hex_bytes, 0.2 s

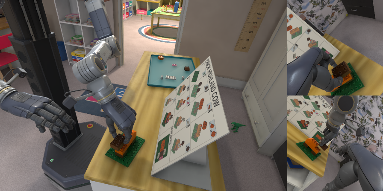R -241 384 334, 42 90 -14, 89 -44 -14, 96, tips 15 -12 123, 21 106 124, 4 106 125, -13 107 122, -28 104 102. L -50 436 340, 0 100 -1, -86 0 51, 15, tips 16 -26 124, 16 -66 125, 7 -45 62, -10 -42 56, -22 -42 51. Base. Camera 1311, 3 61 80, 100 -6 0

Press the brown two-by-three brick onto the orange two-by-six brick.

800800800800800800000800800800800800800800800800800800800800800800800800800800800800FFF800800800800800800800800800800800800800800800800800800
